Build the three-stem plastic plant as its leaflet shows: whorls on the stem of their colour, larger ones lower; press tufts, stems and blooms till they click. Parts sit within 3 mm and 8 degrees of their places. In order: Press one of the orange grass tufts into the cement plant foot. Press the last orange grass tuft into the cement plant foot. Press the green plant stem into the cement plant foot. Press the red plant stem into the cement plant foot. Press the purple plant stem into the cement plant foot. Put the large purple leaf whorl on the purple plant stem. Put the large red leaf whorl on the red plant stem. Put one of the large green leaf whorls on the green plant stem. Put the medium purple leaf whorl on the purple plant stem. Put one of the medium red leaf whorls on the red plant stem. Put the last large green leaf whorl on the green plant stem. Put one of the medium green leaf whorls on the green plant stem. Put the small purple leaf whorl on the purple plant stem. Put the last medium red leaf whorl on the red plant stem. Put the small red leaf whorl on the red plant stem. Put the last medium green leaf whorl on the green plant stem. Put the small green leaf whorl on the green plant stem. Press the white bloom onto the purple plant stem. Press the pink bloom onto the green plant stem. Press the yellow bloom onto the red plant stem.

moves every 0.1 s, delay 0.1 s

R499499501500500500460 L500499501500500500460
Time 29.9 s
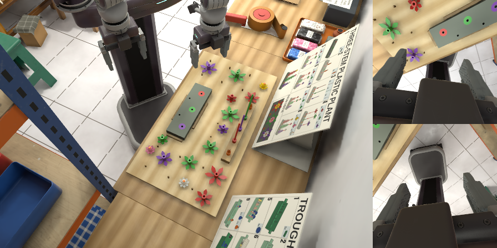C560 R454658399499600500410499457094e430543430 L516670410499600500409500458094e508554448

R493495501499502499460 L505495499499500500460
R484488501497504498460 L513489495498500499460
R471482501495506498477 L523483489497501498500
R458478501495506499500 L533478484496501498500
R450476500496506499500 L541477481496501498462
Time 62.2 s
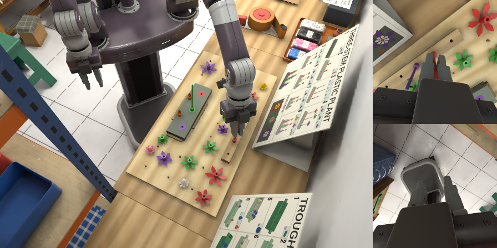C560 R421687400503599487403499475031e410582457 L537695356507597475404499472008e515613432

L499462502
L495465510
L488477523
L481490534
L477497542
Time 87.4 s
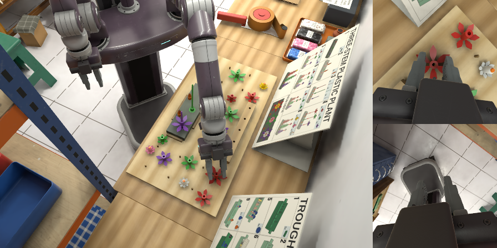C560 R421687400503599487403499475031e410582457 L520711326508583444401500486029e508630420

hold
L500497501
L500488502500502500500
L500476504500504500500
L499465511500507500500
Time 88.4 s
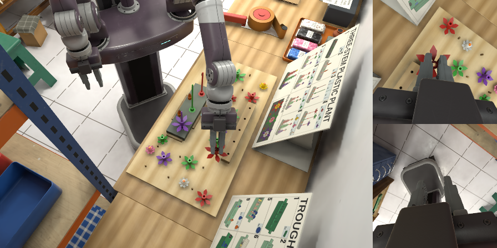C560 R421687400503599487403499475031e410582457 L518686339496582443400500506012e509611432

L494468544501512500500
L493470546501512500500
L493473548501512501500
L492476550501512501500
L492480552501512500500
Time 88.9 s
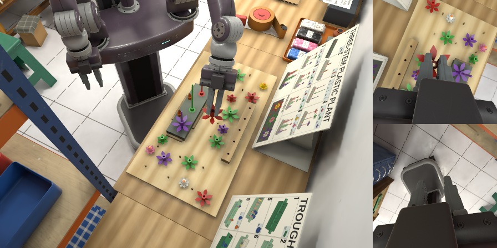C560 R421687400503599487403499475031e410582457 L516670362484582445404500527012e508593452

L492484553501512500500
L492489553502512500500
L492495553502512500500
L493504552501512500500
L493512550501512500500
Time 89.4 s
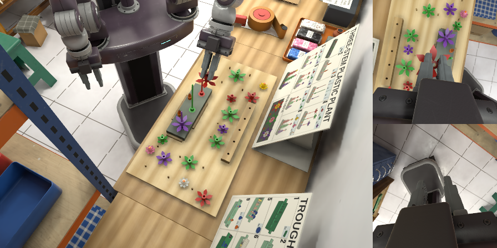C560 R421687400503599487403499475031e410582457 L512664389473582449412500547012e505584473

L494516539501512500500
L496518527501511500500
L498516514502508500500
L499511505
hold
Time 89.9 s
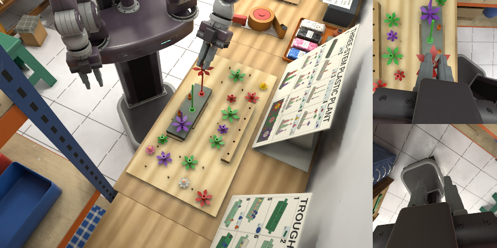C560 R421687400503599487403499475031e410582457 L511672404465582455421500561012e504583480

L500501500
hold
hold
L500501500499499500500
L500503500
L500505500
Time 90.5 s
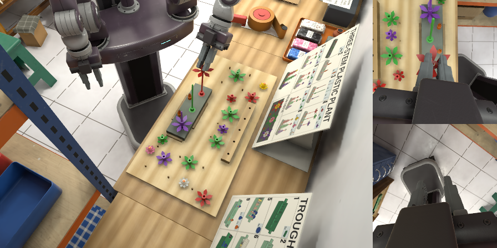C560 R421687400503599487403499475031e410582457 L511674404465582455421500561012e504584479

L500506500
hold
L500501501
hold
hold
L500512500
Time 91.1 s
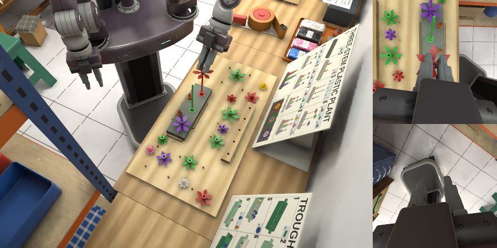C560 R421687400503599487403499475031e410582457 L511676404465582454421500561012e505584477

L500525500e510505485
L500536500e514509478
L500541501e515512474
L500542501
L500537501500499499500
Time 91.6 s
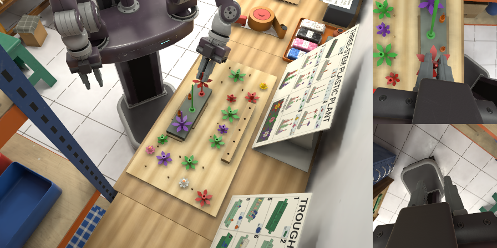C560 R421687400503599487403499475031e410582456 L511690404465582455421500561012e510588468

L500524501
L500512502500500499520
L500504501
hold
hold
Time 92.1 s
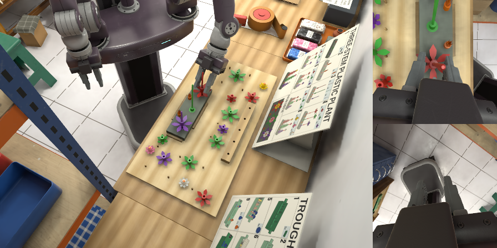C560 R421687400503599487403499475031e410582456 L511701404466582455420501560032e514594461

hold
hold
L506493509
L514487517500499500500
L525484518500495500500
L533486512500489500500
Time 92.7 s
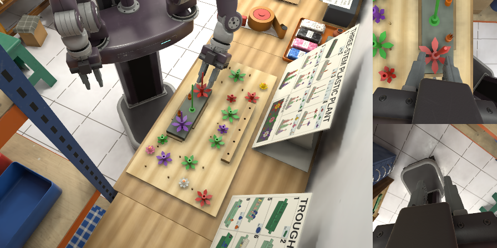C560 R421687400503599487403499475031e410582456 L515698408467582454419501559032e514592465

L540493494500485500500
L543502476500484500500
L538510463501483501500
L529514458500482500500
L517514462500482499500
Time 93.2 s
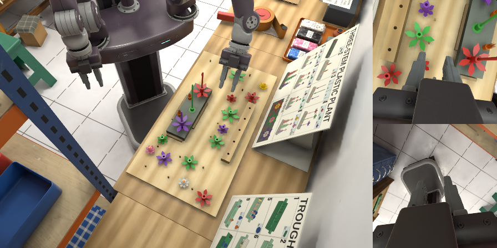C560 R421687400503599487403499475031e410582456 L533697401478582448408499539032e521594463

L507511472499483499500
L501505485499489500500
hold
hold
hold
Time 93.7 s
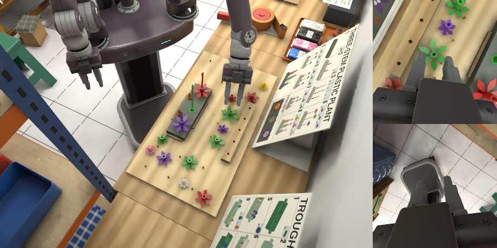C560 R421687400503599487403499475031e410582456 L537702388490582444402499517032e521599456

L499507496
L499515491
L499517490
L498514492
L498509494
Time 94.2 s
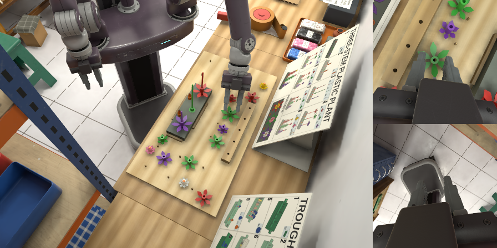C560 R421687400503599487403499475031e410582456 L537708385490582444402499517032e523603452

L499505497
hold
hold
L500499500
L500499500500500500468
hold
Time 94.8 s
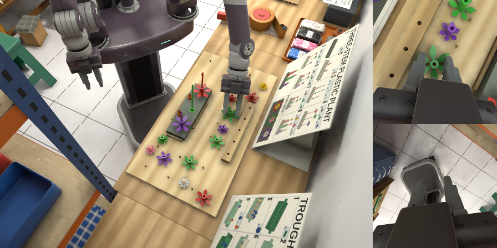C560 R421687400503599487403499475031e410582456 L537710383490582444401499517032e523605450

hold
hold
L499497501500499500500
L499489501500498500500
L497478501499497500500
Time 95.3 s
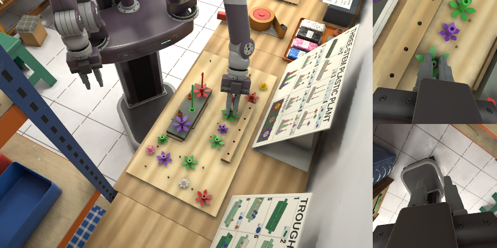C560 R421687400503599487403499475031e410582456 L537710383490582444401499516012e523605450

L492465501500494500500
L487456502500490500500
L482452502500489500500
L479452502500489500500
L479456501501490500500
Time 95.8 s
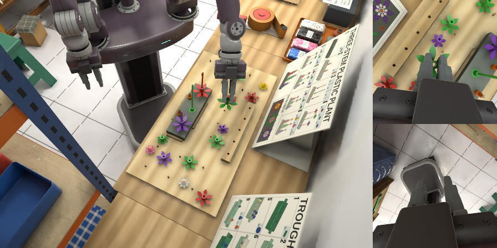C560 R421687400503599487403499475031e410582456 L531689384499582443400500501012e513592459

L479460501501491500500
L477463501500491501500
L474463502500491501500
L471466503500490500500
L465472503500489500500
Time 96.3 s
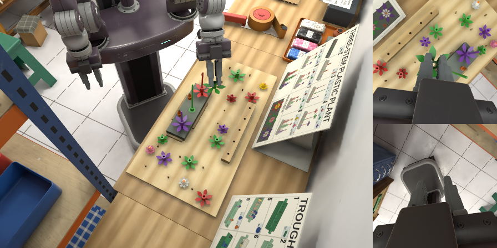C560 R421687400503599487403499475031e410582456 L520671385507583444401499486012e502583472

L463482502500489500500
L469498502500489500500
L478509501500490500500
L489511500
L496508500
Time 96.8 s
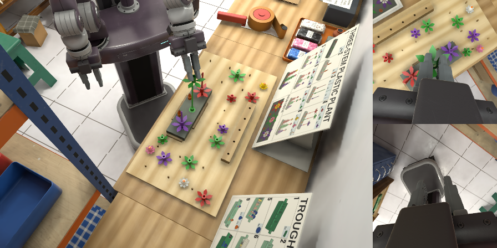C560 R421687400503599487403499475031e410582456 L503666387520583447406500465012e496581477

L500504501500500501500
hold
hold
L500501501
L500503501
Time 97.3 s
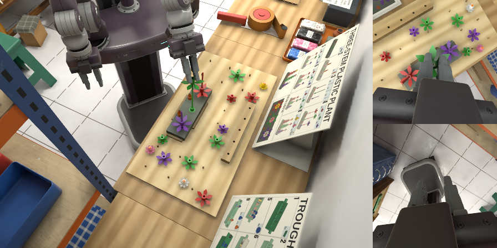C560 R421687400503599487403499475031e410582456 L503667387519583447406499465012e495582476

L500506501
L500506501
L500504500
hold
hold
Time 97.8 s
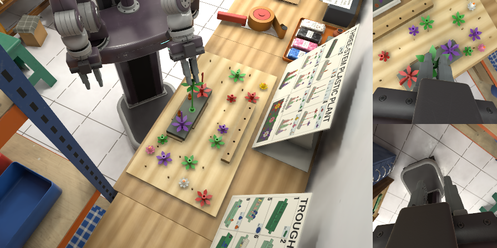C560 R421687400503599487403499475031e410582456 L503670387519583447406500465012e495582474

hold
L501514501
L501530501
L501542500
L500548500
L500549501
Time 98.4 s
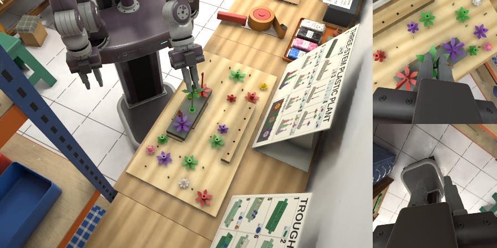C560 R421687400503599487403499475031e410582456 L504681387520583447406500465012e495584467

L499547502
L500534502
L500519502499500501520
L500506501
hold
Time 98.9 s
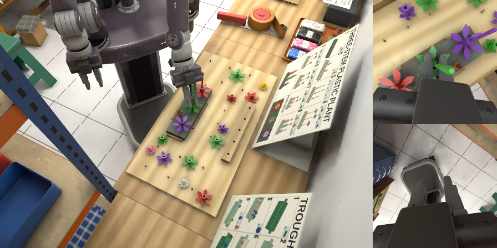C560 R421687400503599487403499475031e410582456 L504701387520582447406500465012e495596457

hold
L500500501
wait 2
L500486501
L500471501
L500459500
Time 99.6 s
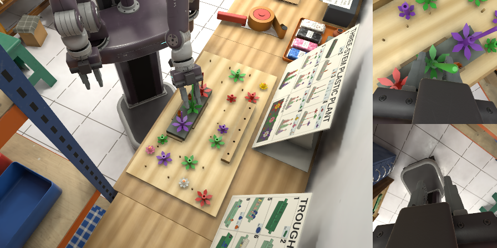C560 R421687400503599487403499475031e410582456 L504701387519582447406499465032e495595458

L501453500
L501455500501501500500
L501459500502503500500
L499462498503505501500
L496465493505508501500
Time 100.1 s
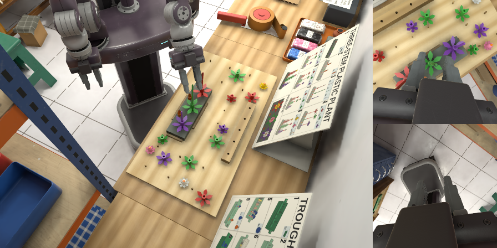C560 R421687400503599487403499475031e410582456 L504679387518583447406499466032e495583470

L490477485506510502500
L484496474506511502500
L481513466506511502500
L480524463506511501500
L480530464505511501500
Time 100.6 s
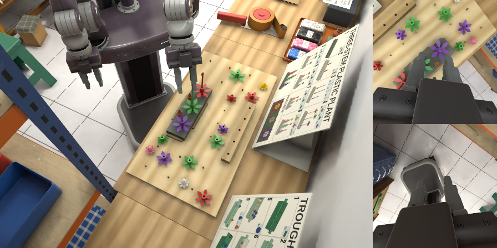C560 R421687400503599487403499475031e410582457 L497670377507589454401499483032e495585464

L480533466505511501500
L481534467505511500500
L482535467505511500500
L482535469505510500500
L483534469505510500500
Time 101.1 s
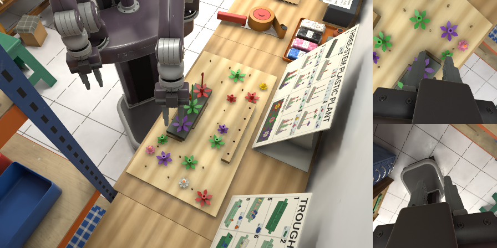C560 R421687400503599487403499475031e410582457 L486688359498593464400499503032e493600440

L485530472505511500500
L488523478505511499500
L491515486503509499500
L496507494501504500500
hold
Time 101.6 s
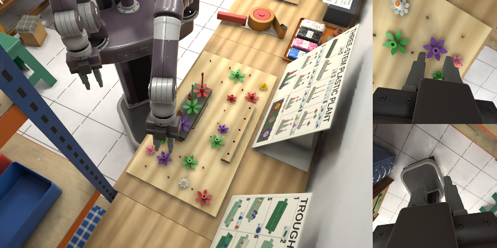C560 R421687400503599487403499475031e410582457 L479702346494597475402499522032e490619424

hold
hold
L500508499
L499517497
L499519496
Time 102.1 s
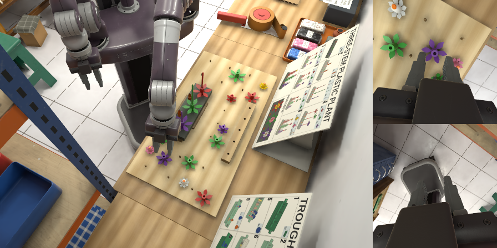C560 R421687400503599487403499475031e410582456 L478704345493597475403499522032e490621423

L499516497
L500510498
L500505500
L501502501
hold
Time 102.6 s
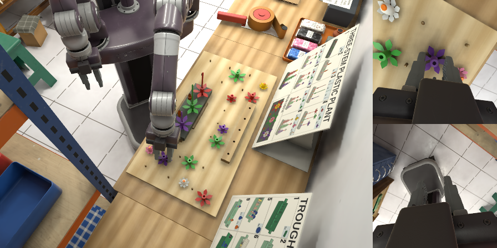C560 R421687400503599487403499475031e410582457 L478711343493597475403499522032e489626420

L500499501
L500498501500500500468
hold
hold
hold
